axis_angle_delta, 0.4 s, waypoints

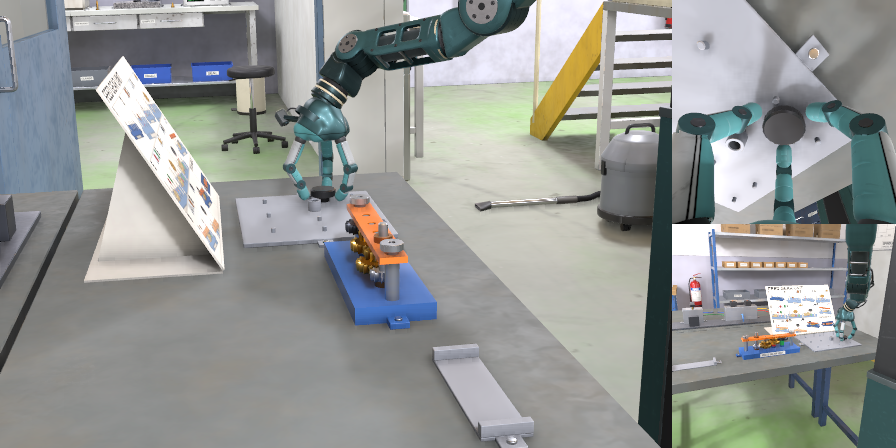R 405 -417 29, 0 0 -100, -100 5 0, 53, tips 0 -35 152, 30 17 152, -31 18 153. Camera 1050 1047 429, -40 -87 -28, -91 42 -2

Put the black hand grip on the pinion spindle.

position: 0.0 0.0 -0.1; gripper: 4.5; thumb: 0.0 0.5 0.0; index: -0.4 -0.2 0.0; middle: 0.5 -0.3 0.0
